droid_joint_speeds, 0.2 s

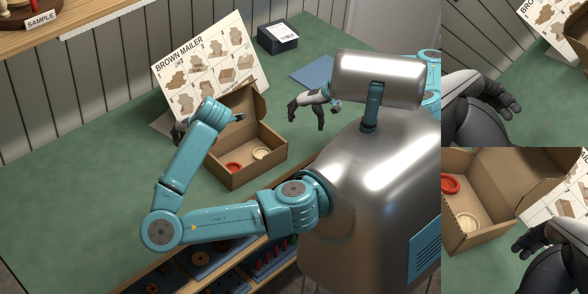R joints 75 62 -69 139 50 -76 56, 437 -184 896, 0 0 -100, 93 36 0, 81, tips 15 -1 125, 22 94 126, 4 95 126. L joints 88 64 -37 135 79 -108 60, 425 272 1073, -1 0 -100, -100 0 1, 50, tips 15 -15 125, 21 -79 126, 4 -79 125. Torso joints 226. Base. Camera -503 964 2197, 55 -47 -69, -65 -76 -1

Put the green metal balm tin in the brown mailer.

[-0.15, 0.68, 0.16, -0.17, 0.21, 0.50, -0.32, 0.16, 0.000, 0.000, 0.000, 0.000, 0.000, 0.000, 0.000, 0.000, 0.000, 0.01, -0.01, 0.00, 0.01, 0.00, -0.01, 0.01, 0.48, 0.000, 0.000, 0.000, 0.000, 0.000, 0.000, 0.000, 0.000, 0.000, 0.000, 0.000, 0.000, 0.00]
